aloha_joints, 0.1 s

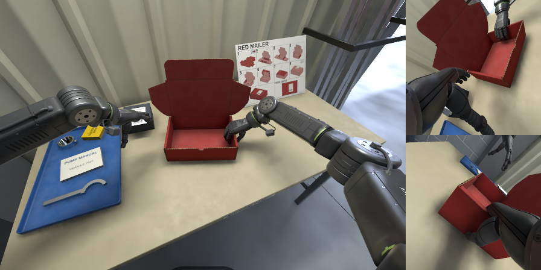R joints 68 30 -78 57 117 -66 -79, 588 -122 803, 0 12 -99, -3 99 12, 7, tips 13 30 104, 17 50 105, 3 50 105, -10 50 102, -23 59 92. L joints 71 65 -71 116 70 -60 22, 512 214 931, 1 0 -100, -86 51 -1, 81, tips 13 22 96, 17 -101 97, 3 -101 99, -11 -101 96, -24 -96 80. Torso joints 667. Base. Head 0 47. Camera 135 0 1336, 68 0 -73, 0 -100 0
[1.246, 1.134, -1.244, 2.026, 1.229, -1.042, 0.377, 1.00, 0.013, 0.022, 0.096, 0.017, -0.101, 0.097, 0.003, -0.101, 0.099, -0.011, -0.101, 0.096, -0.024, -0.096, 0.080, 1.188, 0.527, -1.366, 0.995, 2.048, -1.149, -1.377, 0.09, 0.013, 0.030, 0.104, 0.017, 0.050, 0.105, 0.003, 0.050, 0.105, -0.010, 0.050, 0.102, -0.023, 0.059, 0.092, 0.667, 0.000, 0.000, 0.000, 0.002, 0.822]

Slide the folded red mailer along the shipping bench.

[1.206, 1.284, -1.233, 2.142, 1.149, -1.050, 0.564, 1.00, 0.013, 0.018, 0.099, 0.017, -0.088, 0.105, 0.003, -0.088, 0.106, -0.011, -0.089, 0.102, -0.024, -0.086, 0.087, 1.195, 0.530, -1.353, 0.989, 2.059, -1.156, -1.371, 0.12, 0.013, 0.029, 0.104, 0.017, 0.052, 0.105, 0.003, 0.052, 0.105, -0.010, 0.053, 0.102, -0.023, 0.063, 0.092, 0.667, 0.000, 0.000, 0.000, -0.001, 0.822]
